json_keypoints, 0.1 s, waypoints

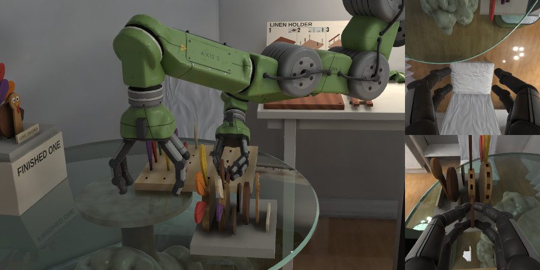R 410 76 104, 2 77 -64, 100 -2 2, 0, tips 18 -8 147, 18 8 147, -18 8 146, -18 -8 146. L 502 502 259, 0 0 -100, -100 0 0, 79, tips 18 48 147, 18 -47 147, -18 -47 147, -18 47 147. Base. Camera 267 1365 651, 15 -93 -32, -99 -15 -3
{"right": {"points": [406.9, -16.3, 181.2, 399.7, 75.7, 103.8, 419.9, 75.4, 104.1], "thumb": [18.4, -7.9, 146.8], "index": [18.4, 8.3, 146.9], "middle": [-18.4, 8.3, 145.9], "ring": [-18.4, -8.3, 145.8]}, "left": {"points": [501.8, 502.4, 379.5, 453.0, 502.0, 259.3, 551.8, 501.8, 259.7], "thumb": [18.5, 47.7, 147.0], "index": [18.4, -47.2, 146.6], "middle": [-18.4, -47.4, 146.9], "ring": [-18.4, 47.4, 146.9]}, "base": [0.0, 0.0, 0.000]}

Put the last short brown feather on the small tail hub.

{"right": {"points": [406.7, -15.8, 181.0, 399.5, 76.2, 103.6, 419.7, 75.8, 103.9], "thumb": [18.4, -6.5, 145.8], "index": [18.4, 5.9, 145.9], "middle": [-18.4, 6.3, 144.9], "ring": [-18.4, -6.3, 144.9]}, "left": {"points": [501.7, 501.5, 378.8, 452.4, 501.2, 258.6, 552.2, 500.9, 259.0], "thumb": [18.4, 47.2, 147.0], "index": [18.4, -48.1, 146.5], "middle": [-18.4, -47.7, 146.9], "ring": [-18.4, 47.1, 146.7]}, "base": [0.0, 0.2, 0.000]}
